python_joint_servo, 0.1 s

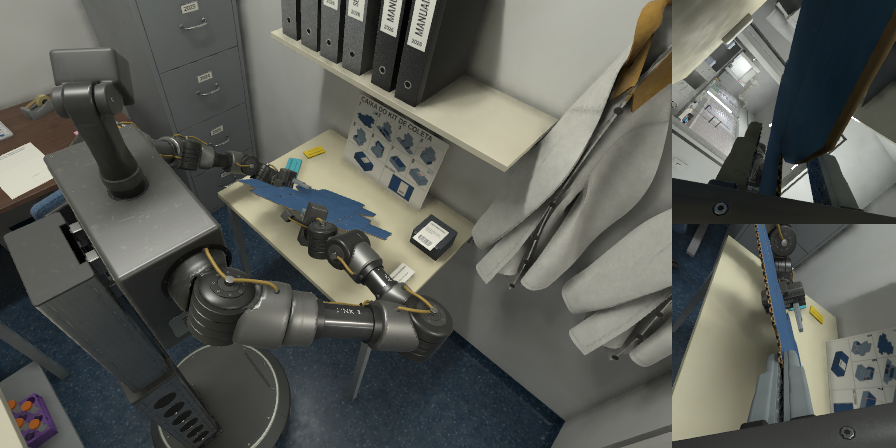R joints 68 40 -89 133 -25 -34 18, 436 -13 287, 36 79 -50, 57 24 79, 3. L joints 38 31 -63 51 -21 66 -21, 580 172 126, 24 -96 13, 56 25 79, 40. Torso joints 853. Base. Camera -15 -596 1138, 45 45 -77, 75 -65 5
right.servo_j([1.190, 0.702, -1.553, 2.324, -0.436, -0.590, 0.317])
right.gripper.move(0.003)
left.servo_j([0.668, 0.548, -1.094, 0.885, -0.362, 1.146, -0.368])
left.gripper.move(0.040)
torso.move(0.853)
base.move(0.000, 0.000, 0.000)

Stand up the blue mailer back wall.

right.servo_j([1.189, 0.702, -1.552, 2.324, -0.433, -0.588, 0.314])
right.gripper.move(0.000)
left.servo_j([0.666, 0.552, -1.093, 0.897, -0.364, 1.135, -0.368])
left.gripper.move(0.000)
